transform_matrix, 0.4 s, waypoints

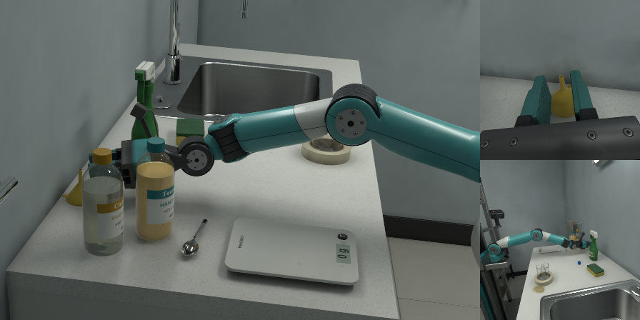R 1031 -112 68, 96 24 -14, 25 -96 7, 28. Camera 670 1034 647, 7 -90 -42, -99 -11 7
matrix: 0.115 0.255 0.960 1.031 0.099 -0.965 0.244 -0.112 0.988 0.067 -0.136 0.068; gripper: 0.028

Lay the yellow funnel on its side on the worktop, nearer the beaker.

matrix: 0.114 0.253 0.961 1.054 0.099 -0.965 0.243 -0.106 0.988 0.068 -0.136 0.059
